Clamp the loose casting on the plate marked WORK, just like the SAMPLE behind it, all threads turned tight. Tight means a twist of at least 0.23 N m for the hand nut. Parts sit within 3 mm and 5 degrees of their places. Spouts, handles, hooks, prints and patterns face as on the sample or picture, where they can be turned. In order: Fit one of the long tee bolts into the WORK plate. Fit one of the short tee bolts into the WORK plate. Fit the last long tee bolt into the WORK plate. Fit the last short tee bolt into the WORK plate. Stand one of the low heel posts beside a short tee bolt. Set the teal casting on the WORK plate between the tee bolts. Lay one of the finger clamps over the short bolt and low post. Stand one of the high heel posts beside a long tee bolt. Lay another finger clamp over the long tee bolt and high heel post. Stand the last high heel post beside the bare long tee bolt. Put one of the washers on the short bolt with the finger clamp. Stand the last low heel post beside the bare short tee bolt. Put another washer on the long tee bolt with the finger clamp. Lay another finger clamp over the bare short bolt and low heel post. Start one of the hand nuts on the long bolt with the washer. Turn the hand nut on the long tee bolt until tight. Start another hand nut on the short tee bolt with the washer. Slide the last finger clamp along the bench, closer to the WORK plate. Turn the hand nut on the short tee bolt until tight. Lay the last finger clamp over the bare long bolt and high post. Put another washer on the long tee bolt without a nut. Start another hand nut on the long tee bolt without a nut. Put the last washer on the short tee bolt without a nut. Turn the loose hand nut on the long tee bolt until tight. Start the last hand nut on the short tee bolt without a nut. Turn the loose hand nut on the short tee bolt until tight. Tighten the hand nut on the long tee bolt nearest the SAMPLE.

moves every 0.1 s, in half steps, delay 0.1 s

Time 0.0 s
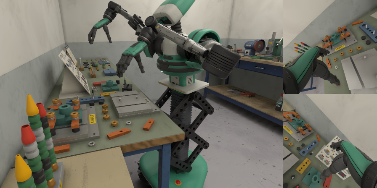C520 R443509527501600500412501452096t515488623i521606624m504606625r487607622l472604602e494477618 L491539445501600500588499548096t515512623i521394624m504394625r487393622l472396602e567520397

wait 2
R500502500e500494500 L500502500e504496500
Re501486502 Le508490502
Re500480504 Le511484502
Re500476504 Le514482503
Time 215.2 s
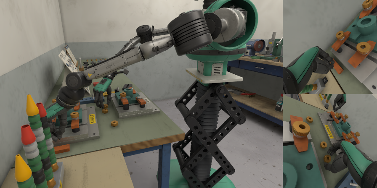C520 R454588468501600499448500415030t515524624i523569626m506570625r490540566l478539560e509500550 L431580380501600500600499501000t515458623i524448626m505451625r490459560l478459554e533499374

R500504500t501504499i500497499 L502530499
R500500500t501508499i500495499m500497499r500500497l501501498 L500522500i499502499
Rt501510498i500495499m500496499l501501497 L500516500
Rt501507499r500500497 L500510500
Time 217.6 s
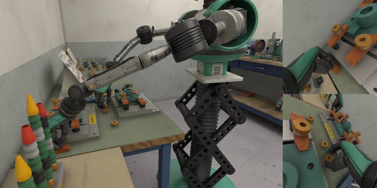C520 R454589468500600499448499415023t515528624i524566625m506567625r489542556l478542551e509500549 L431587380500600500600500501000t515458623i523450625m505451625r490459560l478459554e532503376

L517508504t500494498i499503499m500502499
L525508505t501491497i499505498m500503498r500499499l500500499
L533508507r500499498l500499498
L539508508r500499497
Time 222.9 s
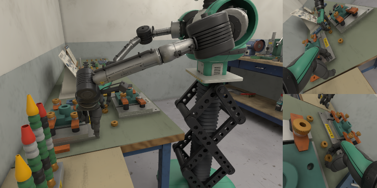C520 R454589468500600499448500415023t515528624i524566625m506567625r490543556l478542551e509500550 L462576387501600500531500405038t515480624i524427625m506427625r490460566l478461559e544499365

R500442500 L494450499t500516500i500485500m500484500
R504428500500498500500 L491440497t500517500i500483500m500483500
R509420499500486500500 L480448494500488500500t500518500i500483500m500483500
R518422498500472500500e505478523 L468464492500476500500t501517499i500484499m500483500
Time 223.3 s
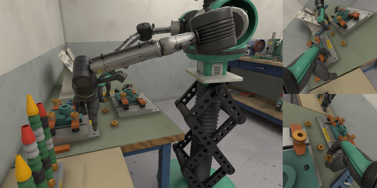C520 R454576468500600499449499414023t515528624i524566625m506567625r490543556l478542551e510493554 L460566387501600500533500405076t514498625i524407625m506407625r490460566l478461559e544496364

R531430497499464498500e505486523 L464478492500470500500m500489500
R546442494501462497500e507490522 L466486491501466502500e500488500
R562462493502462499500e506496520 L468492492501464502500
R572474489500462500500e506496517 L468492492500464500500t500501500
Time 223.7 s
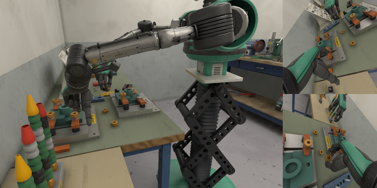C520 R462562467500600499474499404023t515528624i524566625m506567625r490543556l478542551e511490559 L452561385501600501554500416096t515512623i524394624m506394625r490460566l478461559e543493365

R577490491499460498500 L471498492498464501500
R576496489500460500500 L467494493499462503500
R577502491502462499500 L468500492500464500500
R576498489501462497500e502504506 L466500491500464500500
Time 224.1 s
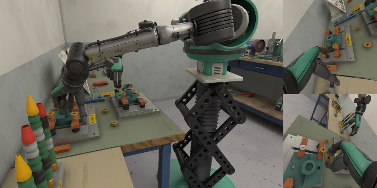C520 R478560465500600499503499400023t515528624i524566625m506567625r490543556l478542551e512492562 L445560383500600501575500434096t515512623i524394624m506394625r490460566l478461559e542492365

R577500491501462497500e499504498 L466500491498464501500
R574500490502464499500e500506500 L468502492498464501500
R561498491500470500500e500504496 L467498493499464503500
R546502494499478498500e499504498 L471506492500464500500
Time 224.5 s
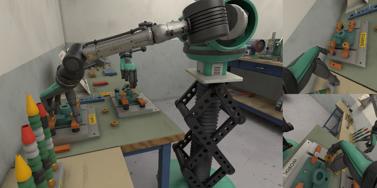C520 R494559463500600500530500405023t515528624i524566625m506567625r490543556l478542551e512493562 L438561381500600500590500457096t515512623i524394624m506394625r490460566l478461559e539491368

R528498496499488498500 L468506492500464500500
R518500498502494499500 L470514493500464500500
R509498499 L470512493498464501500e473486525
Rt502510498 L474518493498464501500
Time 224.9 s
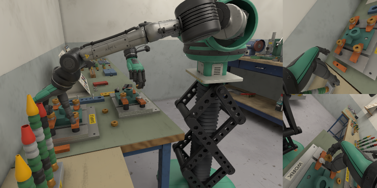C520 R500559462501600500538500407023t515528624i524566625m506567625r490543556l478542551e512492561 L431563379500600501598500483096t515512623i524394624m506394625r490460566l478461559e534489372

R503500501 L481522496500464500500
L488530496500462500500e481506519
L492532498500462500500e486510516
R500498500 L497532499500464500500e491510513
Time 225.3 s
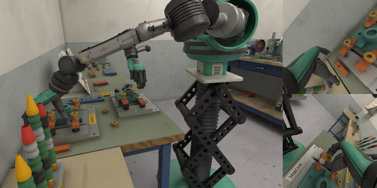C520 R501560462501600500538500407023t516528624i524566625m506567625r490543556l478542551e512492561 L428568378501600500600499507096t515512623i524394624m506394625r490460566l478461559e530489376

L500526500500472500500e490510511
L501518502498480501500e495506508
L500512500498488501500e496508505
L500510500500494500500e499510503
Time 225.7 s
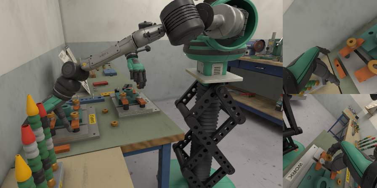C520 R500559462501600500538500407023t516528624i524566625m506567625r490543556l478542551e512492561 L427574378500600500596500529096t515512623i524394624m506394625r490460566l478461559e528491378

L500508500
hold
hold
hold
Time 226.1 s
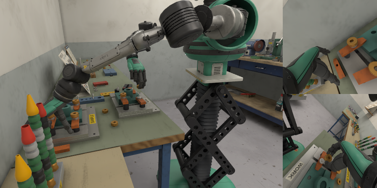C520 R500560462501600500538500407023t516528624i524566625m506567625r490543556l478542551e512492561 L427575378500600500595500530096t515512623i524394624m506394625r490460566l478461559e528493379

hold
L500500500
L502512499
L503532501500498500500
L503546501
L501546502
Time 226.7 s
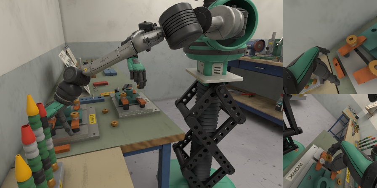C520 R501560462501600500538500407023t516528624i524566625m506567625r490543556l478542551e512492561 L427580378501600500595499531096t515512623i524394624m506394625r490460566l478461559e527496380

L500536500
L500528500
L500520500
Rt500510498 L500512500
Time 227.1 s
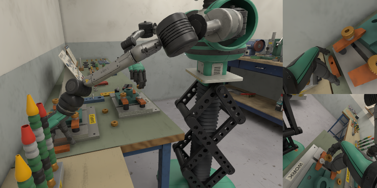C520 R500560462501600500538500407023t516528624i524566625m506567625r490543556l478542551e512492561 L428588378501600500595499531096t515512623i524394624m506394625r490460566l478461559e526500382

L500508500t500493501i500504501m500505500
L500504500
Lt500492501i500505501m500505500
Lt500498501i500505500m500505500
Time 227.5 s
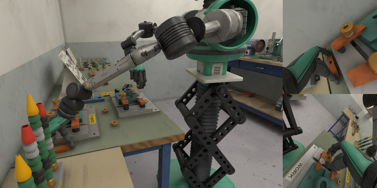C520 R500560462501600500538500407023t515528624i524566625m506567625r490543556l478542551e512492561 L427589378501600500595500531095t515508623i524398625m506398625r490460566l478461559e526501383

Lt500501501i500501500m500501500
L500500500t500496502i500502501m500502500
Lt500492502i500502501m500502500r500499498l501500498
L503500501i500503501r500500497
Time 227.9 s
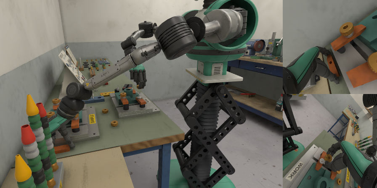C520 R500560462501600500538500407023t515528624i524566625m506567625r490543556l478542551e512492561 L427589378500600500595500531093t515507625i524399626m506400625r490460566l478461559e526501383

L509500503t500492502i500505501m500504501r500500497l501500497
L518500505t500492501i500507501m500506500r500500497
L526500507r500500497l500500498
L536500508t500495501i499506501m500504500r500500497l500500498e526490467
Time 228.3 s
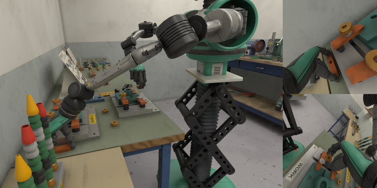C520 R500560462501600500538500407023t515528624i524566625m506567625r490543556l478542551e512492561 L430589379500600500595500531089t515504625i524399625m506401625r490460562l479461556e528499380

L545502511t500495501m500503501r500499498l500499498e531486463
L555504512t500494501i499506501m500503501
L562506515t500494500m500504500r500499499l500499499e544494457
L565506515t500493500i500507501r500499498l500499499e548504457
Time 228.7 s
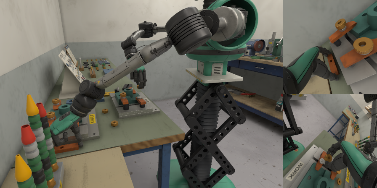C520 R500559462501600500538500407023t515528624i524566625m506567625r490543556l478542551e512492561 L439589381499600500595501531082t515499626i524401625m506404626r490459559l479460554e535496371

L567506516m501504500l500499498e544502462
L565506515t500493500i499509501m501504500r499499498e542496468
L559506514m501504500e536496474
L551506512t500493500m500505500r500499498l500499499e530496480
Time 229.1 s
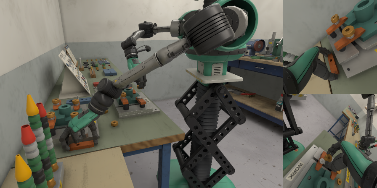C520 R501559462501600500538500407023t515528624i524566625m506567625r490543556l478542551e512492561 L453589385499600500595501531078t515496626i525402625m506406625r490458557l478459552e545496364

L541506509t500493500i499509501r500499499e522498486
L532506505i499510501m500505500
L521506503t500493500
L516508502t500495500i499508501m501502500
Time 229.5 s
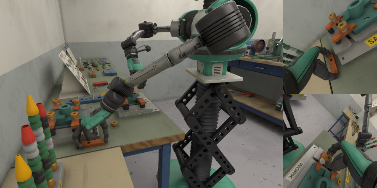C520 R501560462501600500538500407023t515528624i524566625m506567625r490543556l478542551e512492561 L460588387499600500595501531075t515495625i525403625m505408625r490457556l478458551e549496361

Lt500504500i499501501m501495500r500501502l501502503
L507508500t500514498i499495500m501488500r500502507l501502506
Rt502511497 Lt500517498i499494500m501486500r500502508l501502507
L503508498501500497500i499495500m500489500r500501506
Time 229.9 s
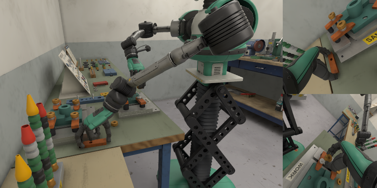C520 R501559462501600500538500407023t515528624i524566625m506567625r490543556l478542551e512492561 L461589387499600500595501531089t515503625i524398625m506400626r490459561l479460555e550496361

Li499497499m500496500r500501503l500501503
Lr500500502
hold
L502502499i501499500
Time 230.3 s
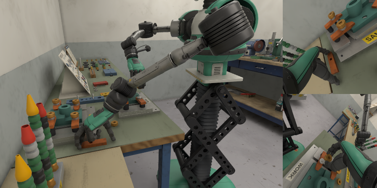C520 R501559462501600500538500407023t516529624i524566625m506567625r490543556l478542551e512492561 L461589387499600500595501531096t515512623i523394624m506393626r490460566l479461559e550496361

R500500500500492500500 L502492499
R499500498500484500500 L499476498
R499500498498474501500 L499452498
R500500500500466500500 L500432500500504500500t500494502i500505502m500502500
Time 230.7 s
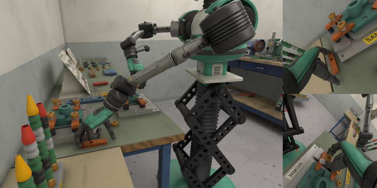C520 R500560462501600500545500411023t516529624i524566625m506567625r490543556l478542551e511494560 L461586387500600500595500531096t515512623i524393624m506393626r490460566l479461559e552494359

R500502500500462500500 L502412499500508500500t500488502i500511502m500508500
R502500499500462500500 L504400500499512498500t500485501i500514501m500512500e537472483
R502500499500462500500 L512416497501512497500i500511500m500511500e533476486
R500502500500462500500 L521444496502510499500t500492499i500509499m500512500
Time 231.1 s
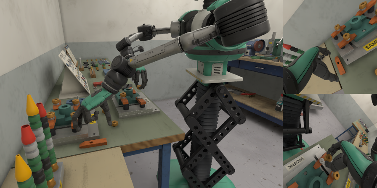C520 R500560462501600499566499425023t516529624i524566625m506567625r490543556l478542551e510497555 L462569387500600500597500526083t515501625i524405626m506401626r490460566l479461559e557490357

R500504500500462500500t500510497m501496499e493502467 L523472495500506500500t500490500i500511500m500512500
R499500498500462500500 L517488494t500486500i500511500m500512500
R500500500500462500500 L511498495t500488500i500512500m500512500
R501502502501462502500 L506502498t500501500i500501500m500501500
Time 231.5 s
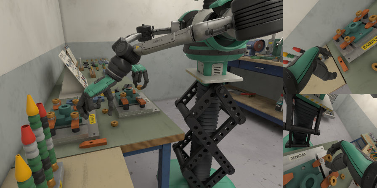C520 R500561462501600499587499450023t515528624i524566625m507567625r490543556l478542551e508498546 L466561386500600500598500521052t515485625i524420626m506418626r490460566l479461559e565489354

R498502501501462502500 L503500501t500497499i500503499m500503499r500500499l500500499
R500502500500462500500 Lt500499500i500504500m500504500r499500500l501500500
R502502499502462499500e497496459 Lt500496500i500505500m500505500r500500501
R502502499500462500500 Lt500497500m500504500r500500501l500500501
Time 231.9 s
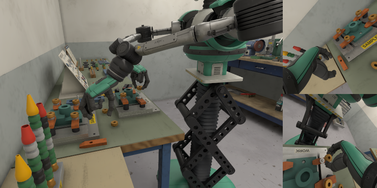C520 R500561462501600499597499477023t515528624i524566625m507567625r490543556l478542551e508499538 L467561386500600500598500521043t515482624i524425625m506423625r490460566l479461559e565489354

R500500500500462500500 Lt500496500i500501500r500500499l500499500
R501502502501462502500 Lt500499500r500500499
R500502500501468502500 Lm500501500
R500502500500476500500 Lr500500501
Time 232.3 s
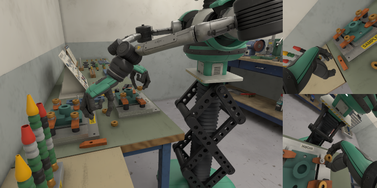C520 R500562462500600499600500505023t515528624i524566625m507567625r490543556l478542551e508499531 L467561386500600500598500521038t515479624i524427625m506426625r490460566l479460559e565489354

R500502500500486500500 Ll500501500
R500504500501494502500
R500504500
hold
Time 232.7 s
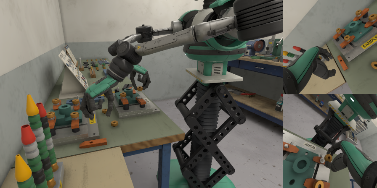C520 R500563462500600499599500515023t515528624i524566625m507567625r490543556l478542551e508499529 L467561386500600500598500521038t515480624i524427625m506427625r490460566l478461559e565489354

R501502502500500500500
Rt502510497i499495499
hold
hold
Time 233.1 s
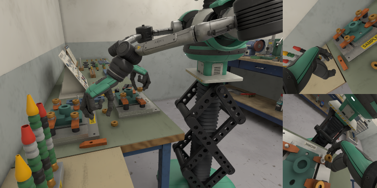C520 R500563462500600499599500515023t515529624i524566625m507567625r490543556l478542551e508499529 L467561386500600500598500521038t515480624i524427625m506427625r490460566l478461559e565489354

R497506499501500497500
R494516499e502502492
R496524500
R498524501
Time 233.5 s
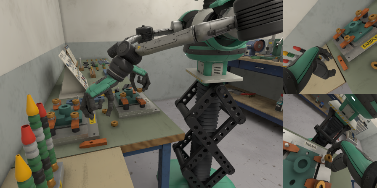C520 R500565462502600499599498515023t516529624i524567625m507567625r490543556l478542551e508500528 L467561386500600500598500521038t515480624i524427625m506427625r490460566l478461559e565489354

R500520500
R500512500
R500508500
R500508500
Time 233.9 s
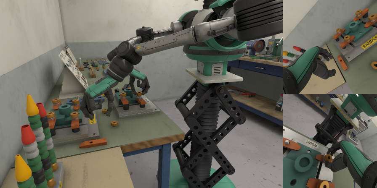C520 R500570462501600499599499515023t516529624i524567625m507567625r490543556l478542551e508502527 L467561386500600500598500521038t515480624i524427625m506427625r490460566l478461559e565489354

hold
hold
hold
R503498501500522500500
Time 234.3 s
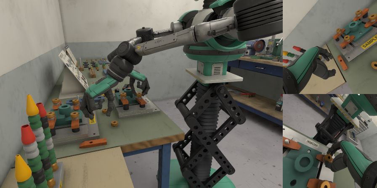C520 R500571462502600499599499515023t516529624i524567625m507567625r490543556l478542551e509502527 L467561386500600500598500521038t515480624i524427625m506427625r490460566l478461559e565489354

R504498500500548500500
R503500501500574500500e500502569
R502500503500594500500
R502500503500604500500e509496602
